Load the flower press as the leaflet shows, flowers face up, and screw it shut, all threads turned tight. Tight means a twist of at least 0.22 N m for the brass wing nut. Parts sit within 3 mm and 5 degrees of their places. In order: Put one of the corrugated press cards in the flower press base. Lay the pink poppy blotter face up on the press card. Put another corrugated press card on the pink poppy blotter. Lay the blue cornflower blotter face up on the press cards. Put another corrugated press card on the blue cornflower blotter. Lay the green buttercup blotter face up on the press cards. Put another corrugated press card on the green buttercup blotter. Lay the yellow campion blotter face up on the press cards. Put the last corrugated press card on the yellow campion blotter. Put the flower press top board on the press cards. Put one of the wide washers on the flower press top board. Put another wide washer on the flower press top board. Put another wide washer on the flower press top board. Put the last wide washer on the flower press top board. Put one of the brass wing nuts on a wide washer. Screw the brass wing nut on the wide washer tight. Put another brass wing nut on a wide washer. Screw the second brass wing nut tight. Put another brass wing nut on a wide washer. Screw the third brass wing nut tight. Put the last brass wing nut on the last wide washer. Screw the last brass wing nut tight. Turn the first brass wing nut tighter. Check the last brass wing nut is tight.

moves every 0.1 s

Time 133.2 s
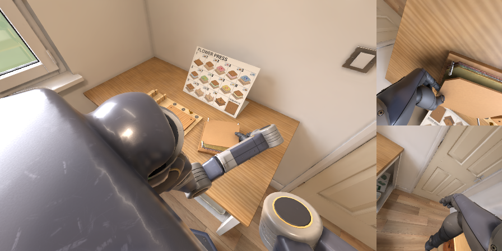C550 R611612229500600500585500552096t515488623i521606624m504606625r487607622l472604602e542587263 L557656367456544578442419512000t513465624i516445627m506455563r490457556l478458551e500628301 E558550

Lt502503500i499492499m500503505r500501504l500501504
Lt501500500i500500499m500501506r500503504l500501503
Li501504499m500500505r500503504l501500506
L503499498i500504499r500501504
L510499497m500500502r500500504
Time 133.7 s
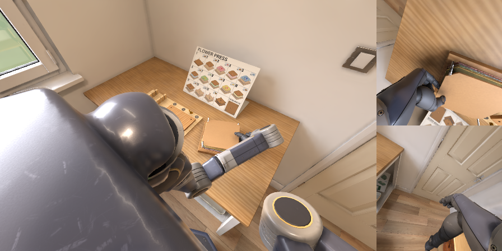C550 R611612229500600500585500552096t515488623i521606624m504606625r487607622l472604602e542587263 L558656367456544578442419512005t515467624i516438625m506457573r490460563l479461558e500628301 E558550

L514499496m500500501r500500502
L513499496m500500501r500500502
L509499496
hold
L500499499
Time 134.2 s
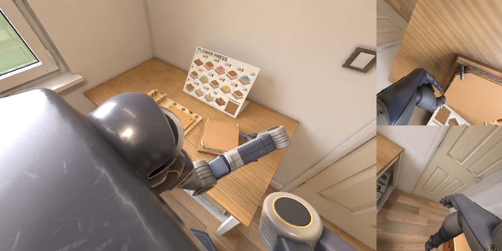C550 R611612229500600500585500552096t515488623i521606624m504606625r487607622l472604602e542587263 L563656365456544578442419512005t514467624i515439625m506457574r490460566l479460559e504626302 E558550

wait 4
L499500500
hold
hold
hold
L501489498
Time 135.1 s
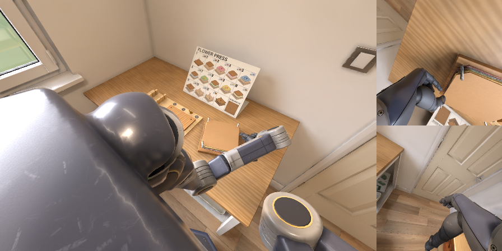C550 R611612229500600500585500552096t515488623i521606624m504606625r487607622l472604602e542587263 L563656365455544578442419512005t514467624i515439625m506457574r490460566l479460559e504626302 E558550

L504479498
L506472498
L506469497
L506473497
L504481498
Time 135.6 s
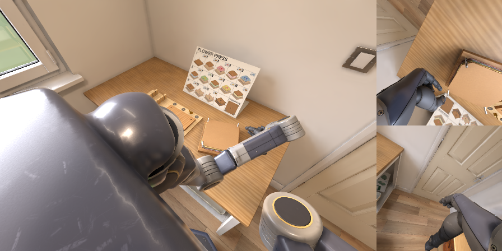C550 R611612229500600500585500552096t515488623i521606624m504606625r487607622l472604602e542587263 L567642364456544578442420512005t514467624i515439625m506457574r490460566l479460559e509623305 E558550

L502489499
hold
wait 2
Lt500501501i500498501m500500501
Lt500510502i500487502m499500509
Lt500526502i503472502m498486534
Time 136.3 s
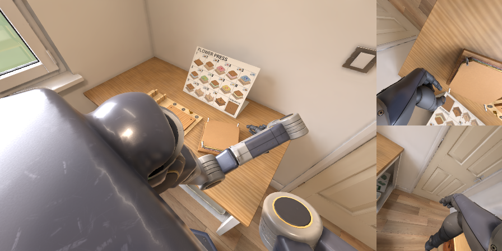C550 R611612229500600500585500552096t515488623i521606624m504606625r487607622l472604602e542587263 L567640364456544578442419512008t514469625i515435626m506457576r490460566l479460559e510622305 E558550

Lt501538500i506464500m498458548
Lt501535497i505470498m500445540
Li506482496m502454517
Lm502472502
Lm501487499
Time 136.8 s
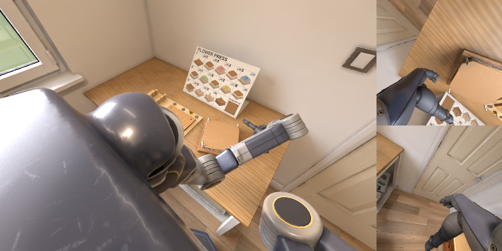C550 R611612229500600500585500552096t515488623i521606624m504606625r487607622l472604602e542587263 L567640364456544578442419512096t515511623i523396624m506400625r490460566l479460559e510622305 E558550

hold
hold
L490500504500494496500t500493501i500513501m500510500
L479501509501488492500t500489501i500517501m500513500
L469503513501482488500t500485501i500515501m500512500
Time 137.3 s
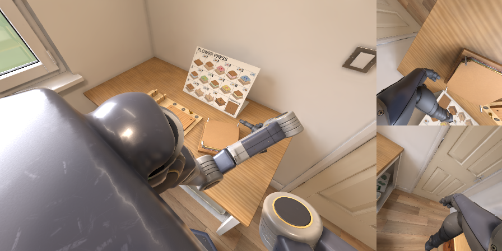C550 R611612229500600500585500552096t515488623i521606624m504606625r487607622l472604602e542587263 L562641366452546574436423506087t516506624i524406625m506402625r490460566l479460559e508623305 E558550

L462503517501477484500t499488500i500513500m500512500
L458503519502475482500t499488500i500506500m500512500
L457504519502474482500t500489500i500505500m500512500
L457504519502473483500t500495500i500504500m500505500
L456503520502473483500t500496500m500504500
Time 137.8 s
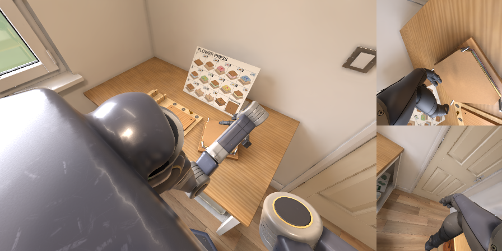C550 R611612229500600500585500552096t515488623i521606624m504606625r487607622l472604602e542587263 L540644376440563549420448469055t515488625i524418625m506419625r490460566l479460559e498628301 E558550

L455503520502474482500t500499500i500501500m500501500
L455503519502474482500t500494500i500503500m500504500r500500499l500500499
L455503519502474482500t500499500i500501500m500501500r500500499l500501500
L455503519502474482500t500494500i500504500m500503500l500500499
L455503519502474482500t500501500i500499500m500499500r500500501l500500501
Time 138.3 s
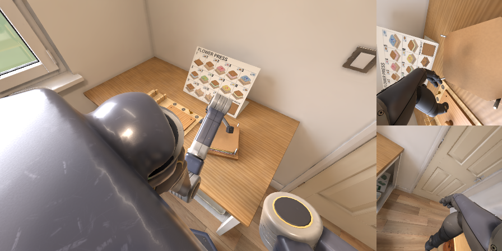C550 R611612229500600500585500552096t515488623i521606624m504606625r487607622l472604602e542587263 L515647386448583521433476430048t515485625i524421625m506421625r490460565l479461559e491631299 E558550

L455503519502474482500i500499500
L454504519502474483500
L454504518502474483500
L454503518502474482500
L454504517502474482500
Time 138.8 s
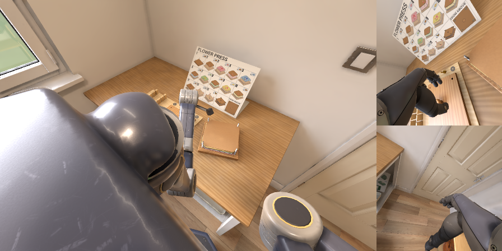C550 R611612229500600500585500552096t515488623i521606624m504606625r487607622l472604602e542587263 L491650397474597503472495404050t515485625i524421625m506420625r490460566l479461560e490630301 E558550

L456504516502475483500
L460503514502478485500e505495515
L469502511501483489500e505495513
L480501507501488493500
L489500502501494496500
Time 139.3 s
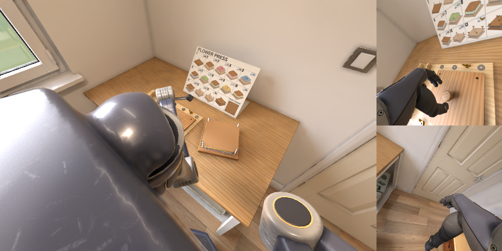C550 R611612229500600500585500552096t515488623i521606624m504606625r487607622l472604602e542587263 L473652404499600500509500400050t515485625i524421625m506420625r490460566l479461560e491628308 E558550

L497499499
hold
L500499499500500501500
L500499499
hold
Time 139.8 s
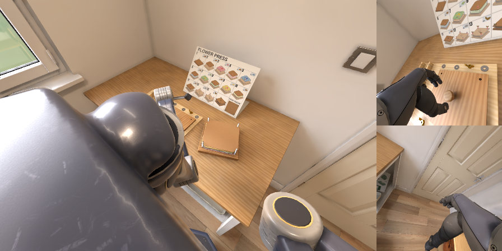C550 R611612229500600500585500552096t515488623i521606624m504606625r487607622l472604602e542587263 L472652405500600500510500401050t515485625i524421625m506420625r490460566l479461560e491628309 E558550

hold
hold
L500499498
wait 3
L499509499
L499519500
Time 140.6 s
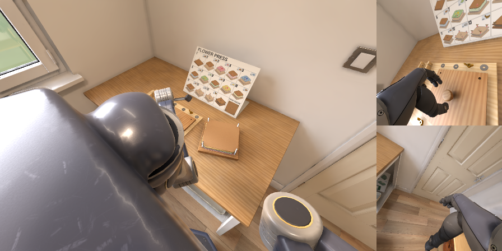C550 R611612229500600500585500552096t515488623i521606624m504606625r487607622l472604602e542587263 L472655405500600500510500400050t515485625i524421625m506420625r490460566l479461560e491628308 E558550

L499521501500500499500
L499518500
L499515499
L499512498
L500507499
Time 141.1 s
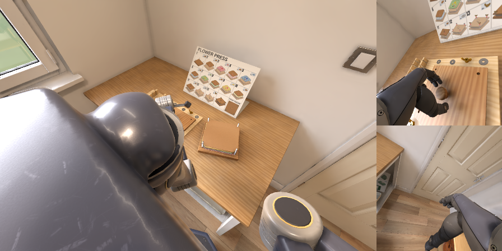C550 R611612229500600500585500552096t515488623i521606624m504606625r487607622l472604602e542587263 L472664405500600500510500400050t515485625i524421625m506420625r490460566l479461560e490629305 E558550

L500501499
hold
hold
Lt500496500i500504500m500504500
Lt500495500i500505500m500505500
Lt500495500i500505500m500505500
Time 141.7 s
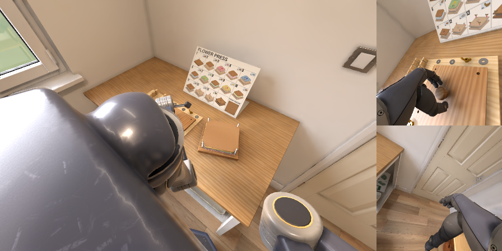C550 R611612229500600500585500552096t515488623i521606624m504606625r487607622l472604602e542587263 L472664405500600500510500400043t515482625i524424625m506424625r490460566l479461560e490629305 E558550

Lt500495500i500505500m500505500
Lt500496500i500505500m500505500
Lt500496500i500505500m500505500
Lt500496500i500505500m500505500
Lt500495500i500505500m500505500
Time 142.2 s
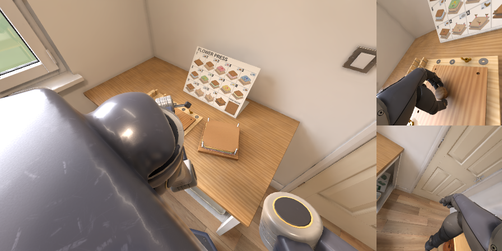C550 R611612229500600500585500552096t515488623i521606624m504606625r487607622l472604602e542587263 L472664405500600500510500400030t515477625i524432625m506432625r490460566l479461560e490629305 E558550

Lt500500499i500505500m500505500
Lt500494498i500502499m500502499
Lt501481495i499507498m500507497r500500497l500500498
Lt503469490i498512496m500511495
Lt503467488i498515495m500514494r500500497l501500497
Li498516495m499515494r500500497l501499497
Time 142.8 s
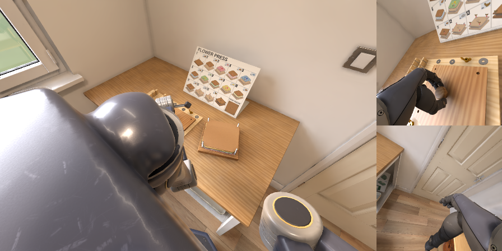C550 R611612229500600500585500552096t515488623i521606624m504606625r487607622l472604602e542587263 L472664405500600500510500400026t515474624i524433625m506433625r490460564l479461558e490629305 E558550

Lr500500497
Lr500500497l500500498
Lr500500497l500500498
L500498499
L500490499r500499497l500499498
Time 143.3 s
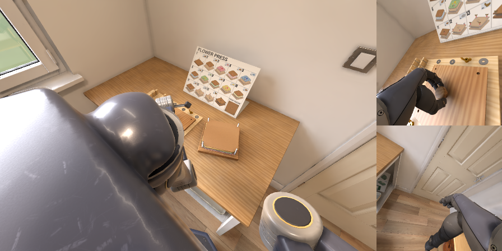C550 R611612229500600500585500552096t515488623i521606624m504606625r487607622l472604602e542587263 L472664405500600500510500401025t515473624i524433625m505434625r490460559l479460554e490629305 E558550

L500480499
L500467499501501500500t503470489i497517495r500499498l500499498
L502458498501502500500
L513453495500510500500
L527452491500519500500r500499499l500499499
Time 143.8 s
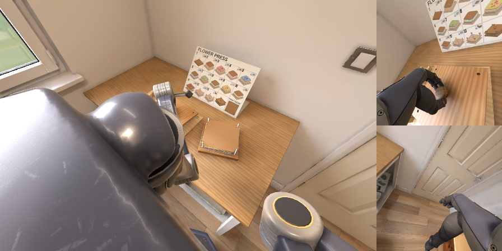C550 R611612229500600500585500552096t515488623i521606624m504606625r487607622l472604602e542587263 L476644404500600500499500400025t515473624i524433626m505434625r490459557l478459552e492627310 E558550

L541459487500523500500
L550468484500524500500
L554476483500523500500i498517494r499498499
L556483482499522500500
L557489482499522500500
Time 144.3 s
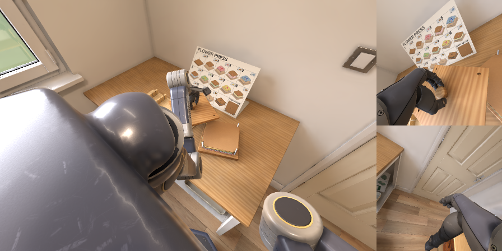C550 R611612229500600500585500552096t515488623i521606624m504606625r487607622l472604602e542587263 L505631395500600500457500410025t515473624i524433625m505434625r490457556l478458551e495625312 E558550

L557494482500521499500
L557500482500522499500
L556507482500523500500
L550514484500523500500
L542519486500522499500
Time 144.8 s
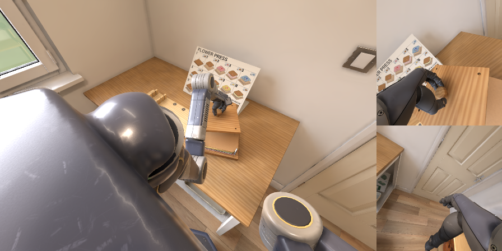C550 R611612229500600500585500552096t515488623i521606624m504606625r487607622l472604602e542587263 L534635386499600500423499436025t515473624i525433625m505434625r490457556l478458551e499625310 E558550

L529520490500518499500
L517517493500513499500
L507508496500506499500
L501501498
L499498499501500500500
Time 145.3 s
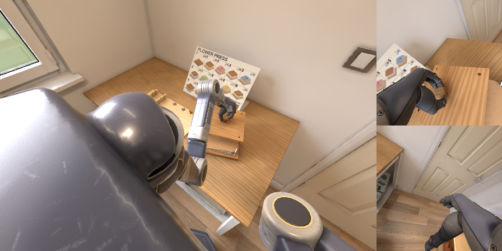C550 R611612229500600500585500552096t515488623i521606624m504606625r487607622l472604602e542587263 L541642384500600500414500450025t515473624i525433625m505434625r490457556l478458551e498626309 E558550

hold
L499498497
L497499490
L494500481500499499500
L492500476501498499500
